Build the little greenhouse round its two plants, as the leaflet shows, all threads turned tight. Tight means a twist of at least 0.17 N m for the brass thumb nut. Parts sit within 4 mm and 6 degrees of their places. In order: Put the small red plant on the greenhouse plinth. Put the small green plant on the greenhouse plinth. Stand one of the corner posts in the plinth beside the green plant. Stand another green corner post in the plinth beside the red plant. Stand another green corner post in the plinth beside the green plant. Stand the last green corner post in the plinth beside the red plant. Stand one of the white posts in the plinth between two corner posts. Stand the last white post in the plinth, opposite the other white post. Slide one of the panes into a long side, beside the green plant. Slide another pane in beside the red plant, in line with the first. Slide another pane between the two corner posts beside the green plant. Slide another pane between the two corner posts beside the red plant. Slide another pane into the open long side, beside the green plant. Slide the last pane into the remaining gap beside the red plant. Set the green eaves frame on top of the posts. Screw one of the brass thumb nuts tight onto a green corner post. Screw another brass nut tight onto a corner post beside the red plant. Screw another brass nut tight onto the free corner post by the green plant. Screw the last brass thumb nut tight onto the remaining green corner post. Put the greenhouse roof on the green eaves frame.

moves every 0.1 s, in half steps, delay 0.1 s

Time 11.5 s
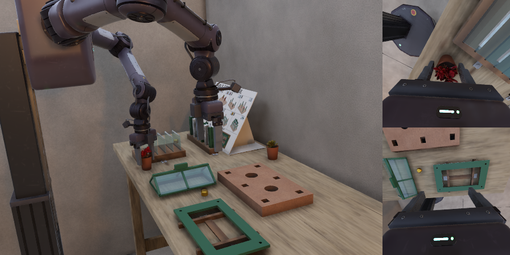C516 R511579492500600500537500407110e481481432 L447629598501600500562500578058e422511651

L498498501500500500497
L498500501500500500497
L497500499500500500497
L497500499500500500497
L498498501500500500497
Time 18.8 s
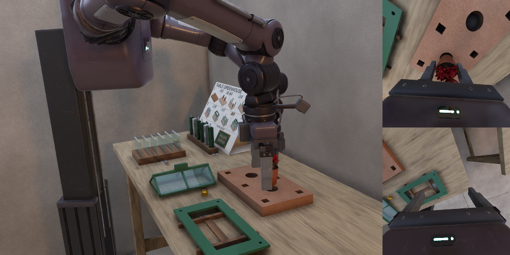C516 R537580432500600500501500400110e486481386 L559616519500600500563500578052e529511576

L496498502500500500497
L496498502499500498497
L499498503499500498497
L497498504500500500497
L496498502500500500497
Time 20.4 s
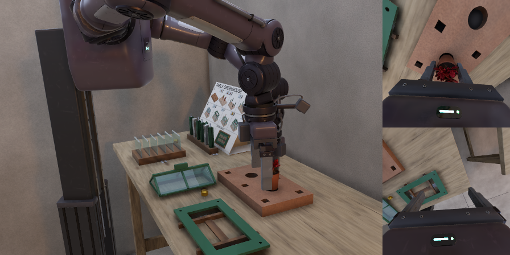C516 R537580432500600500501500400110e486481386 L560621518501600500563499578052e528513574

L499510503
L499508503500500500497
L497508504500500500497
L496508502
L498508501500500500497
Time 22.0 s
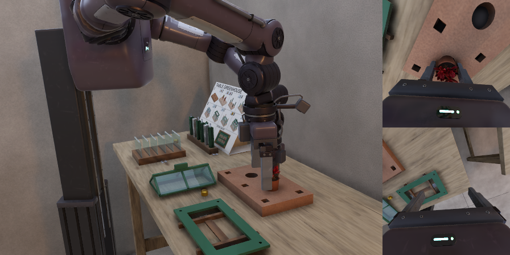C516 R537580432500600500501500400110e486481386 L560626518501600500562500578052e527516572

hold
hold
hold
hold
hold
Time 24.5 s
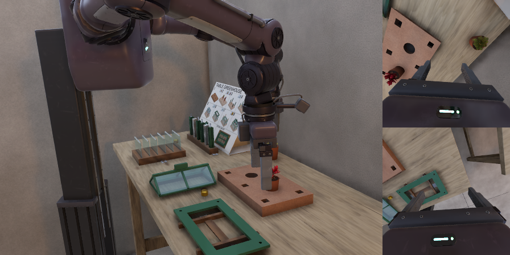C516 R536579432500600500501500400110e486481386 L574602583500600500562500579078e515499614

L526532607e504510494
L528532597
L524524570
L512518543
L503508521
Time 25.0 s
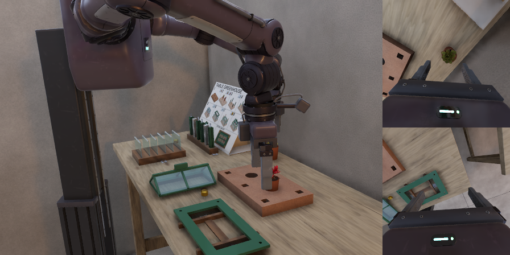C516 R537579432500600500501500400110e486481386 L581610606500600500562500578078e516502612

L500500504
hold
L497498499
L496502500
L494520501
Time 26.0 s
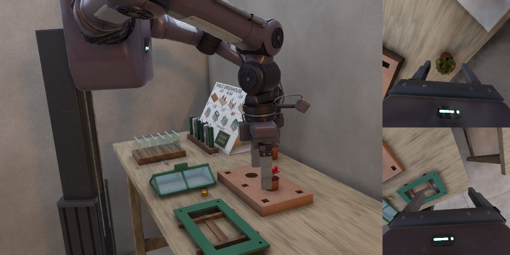C516 R537579432500600500501500400110e486481386 L580624607500600500562500579078e518510606

L496524500
L496506500500500500500
hold
L496496500500500500497
L496496500500500500497
hold
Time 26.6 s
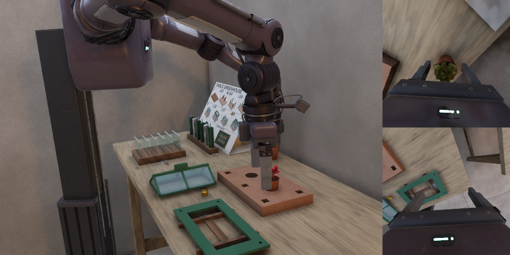C516 R536579432500600500501500400110e486481386 L580629607500600500562500579078e519515601

hold
hold
L496498500500500500497
hold
L495498498500500500497
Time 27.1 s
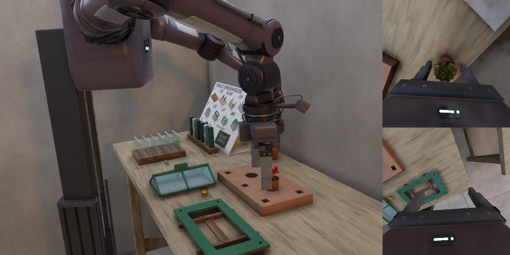C516 R537579432500600500501500400110e486481386 L580629607500600500562500579072e519516600

hold
L496498500500500500497
hold
L496498500500500500497
hold
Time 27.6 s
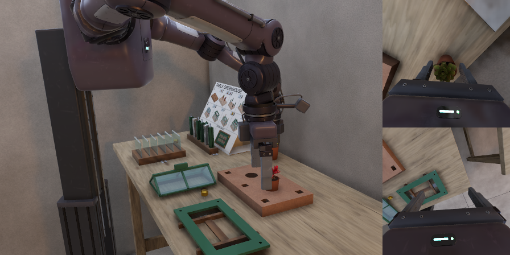C516 R537579432500600500501500400110e486481386 L580629607500600500562500579063e519516600

L497496499502500499497
hold
L496496500500500500497
hold
L496498500500500500497
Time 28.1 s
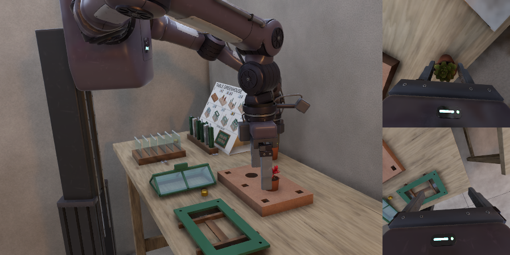C516 R537579432500600500501500400110e486481386 L580629607500600500562500578057e519515600

hold
L495498498499500498497
hold
L496498500500500500497
hold
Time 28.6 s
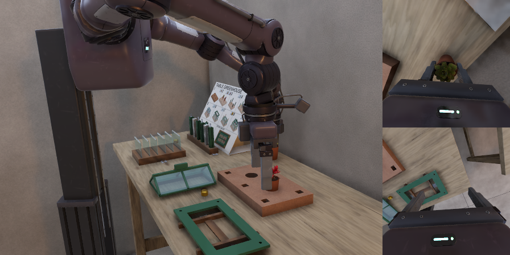C516 R536579432500600500501500400110e486481386 L580629607500600500562500578049e519515601

L496498500500500500497
hold
L496498500500500500497
L496498500500500500497
L496498500500500500497
L496498500500500500497
L496498500500500500497
L496498500500500500497
L496498500500500500497
L496498500500500500497
L495498498500500500497
L495498498500500500497
hold
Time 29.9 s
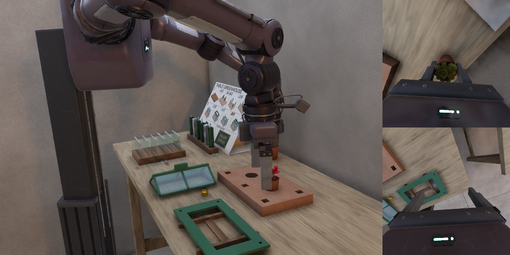C516 R537579432500600500501500400110e486481386 L580629607500600500562500578049e519515601

L495498498500500500497
L495498498500500500497
hold
L494488496500500500497
L492468493500500500497
L485450478500500500497
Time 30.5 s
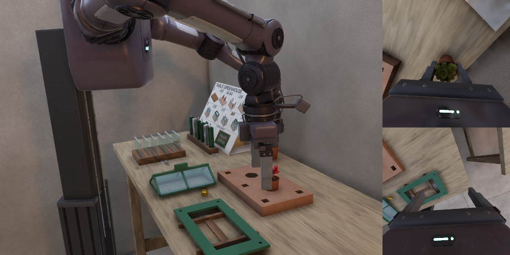C516 R537580432500600500501500400110e486481386 L580626606500600500562500579049e518513604

L470438450500500500497e487452544
L457440423e485456538
L449450407e488472526
L447466397e494488511
L443482394e505500496
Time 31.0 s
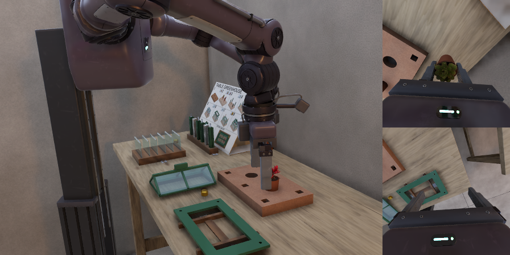C516 R536579432500600500501500400110e486481386 L569613585500600501562499579049e513503615

L443496394498500501497e512510483
L443506394498500501497e517516474
L442512397e519522469
L442516401500500500497e521524464
L450516417500500500497e522524458
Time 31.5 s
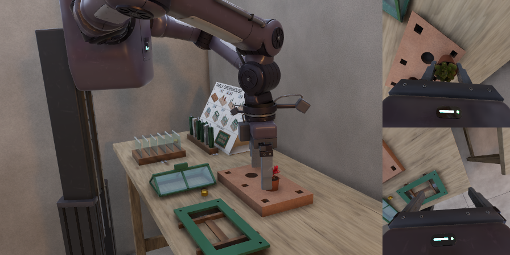C516 R537580432500600500501500400110e486481386 L553615556500600500562500579049e517507608

L465516444498500501497
L478512468
L490506489
hold
hold
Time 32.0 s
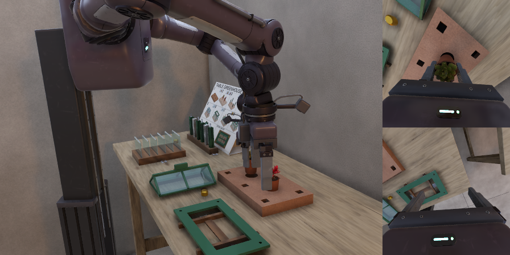C516 R537580432500600500501500400110e486481386 L548618547500600500562500579049e518510604

hold
hold
hold
L501498502
hold
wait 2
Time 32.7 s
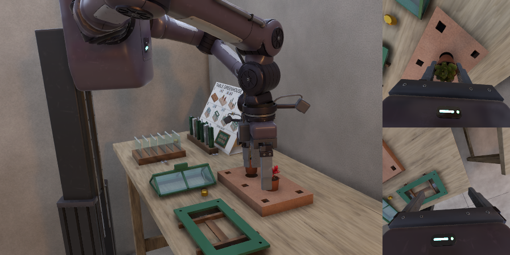C516 R537580432500600500501500400110e486481386 L549618548500600500562500579049e518510604

L498500501
L500504500
L500508500
L498510501
L498510501502500499500
L498508501
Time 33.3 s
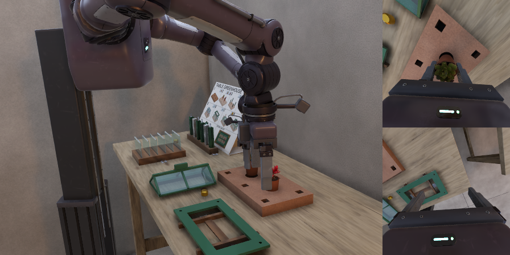C516 R537580432500600500501500400110e486481386 L549620548500600500562500579049e519512603

L496508502
L496508502
L496508502
L499510503
L499510503
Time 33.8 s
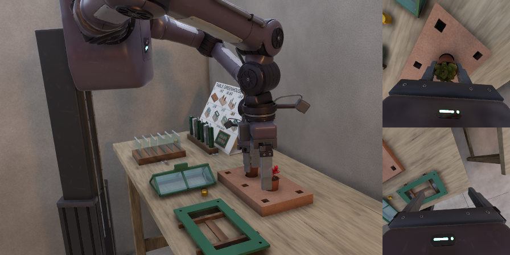C516 R537580432500600500501500400110e486481386 L549622547500600501562500579049e519513602

L498508501
L498508501
L498508501
L498506501
hold
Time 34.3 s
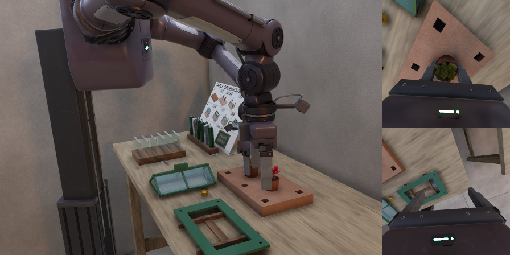C516 R536579432500600500501500400110e486481386 L549625548500600501562500579049e519514601

hold
L498500501500500500517
hold
hold
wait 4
L496500502
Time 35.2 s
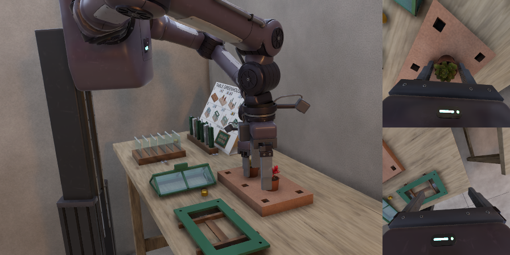C516 R537580432500600500501500400110e486481386 L549626547500600501562500579066e519515601

hold
hold
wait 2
L498474501
L498448501500500500497
L499422503e502460519
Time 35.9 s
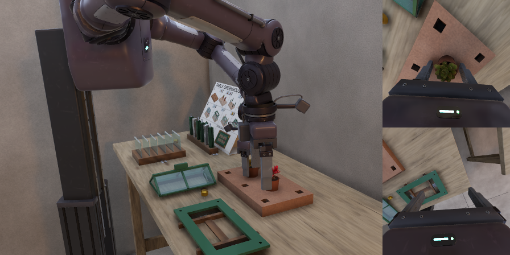C516 R537580432500600500501500400110e486481386 L549622547500600501562499579066e519512603

L498404505498502501500e500452524
L495402513498506501500e496448529
L489414527500510500497e486456535
L479440559500516500497e467464551
L468468588501520502497
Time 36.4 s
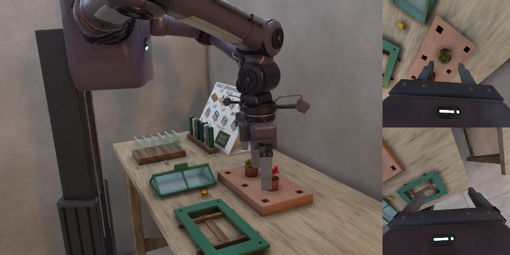C516 R537580432500600500501500400110e486481386 L548598552501600500566500575060e514499614

L461488609501520502497
L455498621500518500497
L454502623500516500497
L453504621500514500497
L456504618500512500497
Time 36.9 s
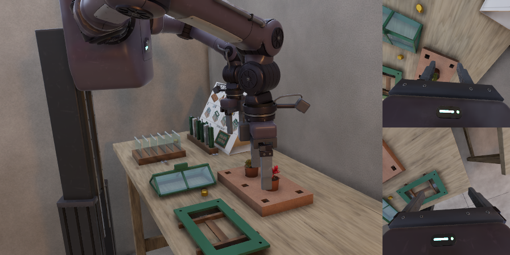C516 R536579432500600500501500400110e486481386 L537596583500600500578500562052e488495634

L456502618500512500497
L457502620500512500497
L455502621500514500497
L454502619500514500497
L454502619500512500497
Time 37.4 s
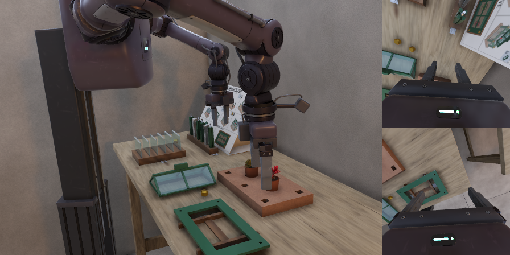C516 R536579432500600500501500400110e486481386 L525597617500600499585500552045e462491641

L454502619502512499497
L453502617502512499497e457496498
Re502504499 L454500614501514502497e466502498
L457500606500514500497
L464500583502512499497
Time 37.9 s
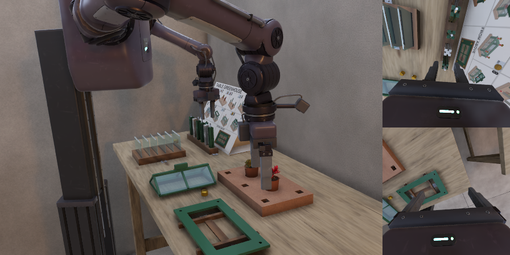C516 R537579432500600500501500400110e486482386 L513598650500600499591501541037e450489640

L471502556502508499500
L486500527500504500500
hold
hold
hold
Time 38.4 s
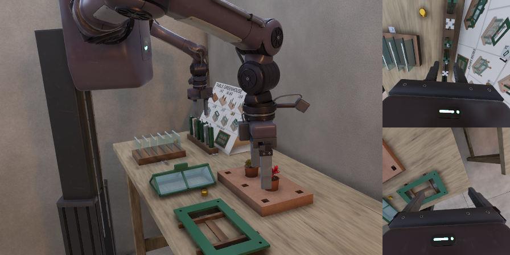C516 R537579432500600500501500400110e486482386 L508598661500600499593501537036e449489640

hold
L497498499
L496498497
hold
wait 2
L498516496502500499500
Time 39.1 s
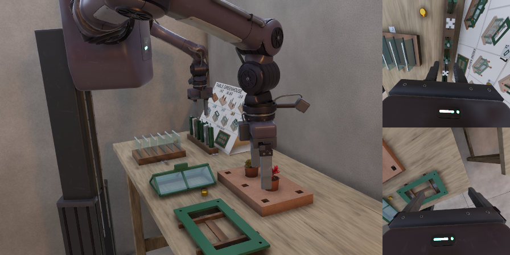C516 R537579432500600500501500400110e486482386 L508598661500600499593501537036e449489640

L500538496
L501552497502500499500
L499558498
L497554499
L499542498
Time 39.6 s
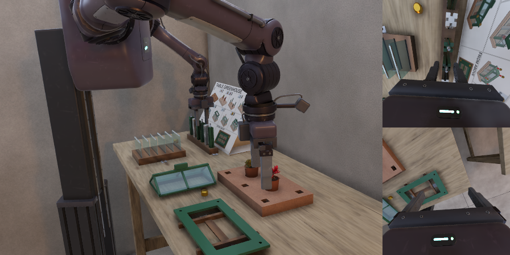C516 R537579432500600500501500400110e487482386 L508613660500600500593500537036e458491641

L498522496
L496504497
hold
L497496499500500500464
hold
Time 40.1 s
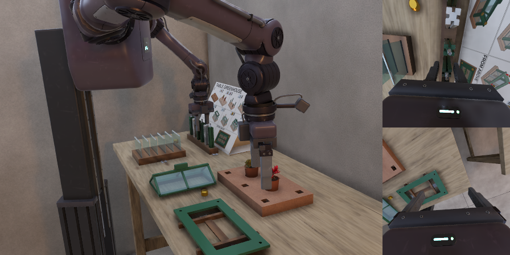C516 R536579432500600500501500400110e486482386 L508616660500600500593500537036e460492641

hold
hold
hold
hold
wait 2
L496476497
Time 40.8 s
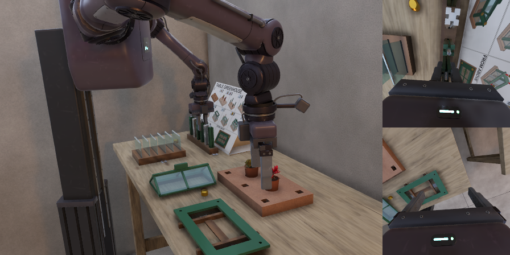C516 R536579432500600500501500400110e486482386 L508616660500600500593500537019e460492641

L496452495
L486436484
L470434465e434488496
L454446435e424490489
L449464407e427490486
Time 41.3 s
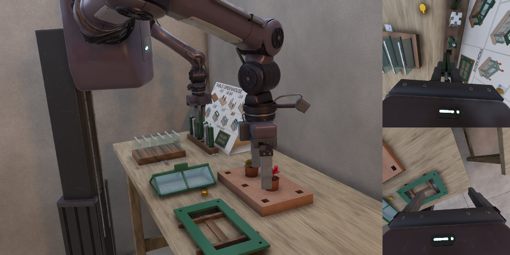C516 R537579432500600500501500400110e486482386 L504602655500600500593500537019e443488639

L466484390e457492489
L492498384e497500499
L527502388500500500500e536510510
L556504394
L573504402
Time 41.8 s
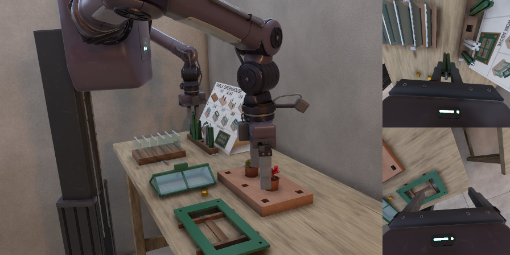C516 R536579432500600500501500400110e487482386 L501599628500600501593499537019e440488639

L581504409
L587504413
L588504414
L589506416
L589506416e626516458
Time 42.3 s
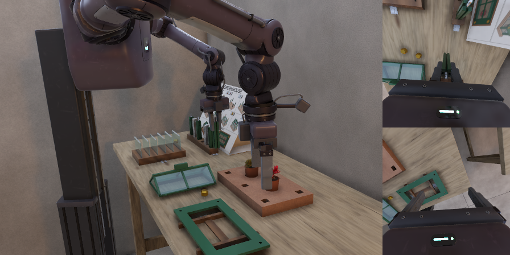C516 R537579432500600500501500400110e486482386 L527601600500600501593500537019e479494638

L585508413e621512447
L584508412e611516439
L580512412e602520430
L571512416e588518428
L553512435
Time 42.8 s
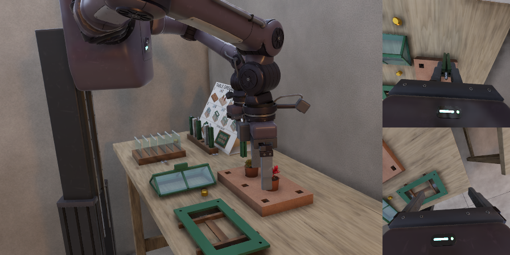C516 R537580432500600500501500400110e486482386 L549604579500600501593500537019e504498624

L534512455
L515506480
L503500496
hold
hold
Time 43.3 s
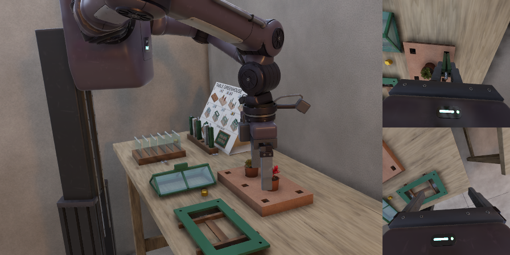C516 R537580432500600500501500400110e486481386 L558607568500600501593500537019e513500615

hold
hold
hold
L497498504
hold
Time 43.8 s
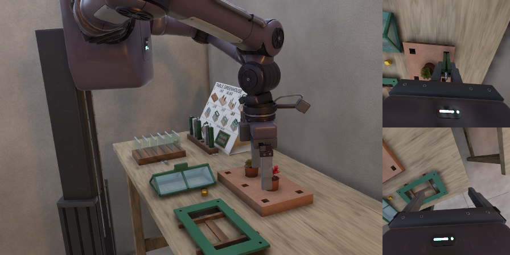C516 R537580432500600500501500400110e486481386 L558607568500600501593500537019e513500615

hold
hold
hold
L498502501
L497506499
L497508499
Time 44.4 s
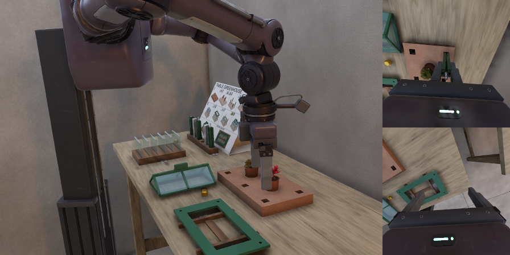C516 R537579432500600500501500400110e486481386 L558607568500600501593500537019e513500615

L498510501
L498510501
L498510501
L498510501
L498510501
